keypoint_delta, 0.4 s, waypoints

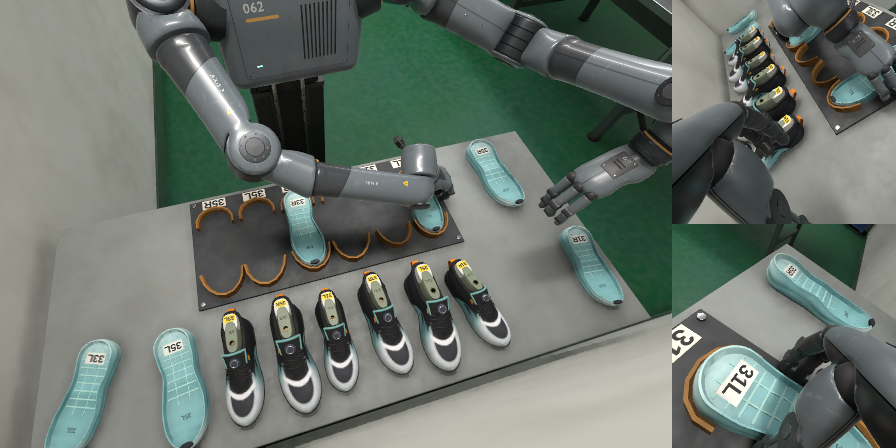R 246 763 533, -15 98 10, 94 11 32, 72, tips 17 2 124, 28 90 125, 6 91 125, -17 91 121. L 476 561 378, 13 99 4, 92 -14 36, 83, tips 17 3 123, 28 -97 125, 6 -96 124, -17 -97 121. Base. Camera 796, 1 87 49, 100 -1 0

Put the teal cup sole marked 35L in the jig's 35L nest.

R500475500496499499504501501t500501500i500500500m500500500r500500500 L500501499504498502496500499t500500500i500500500m500500500r500500500
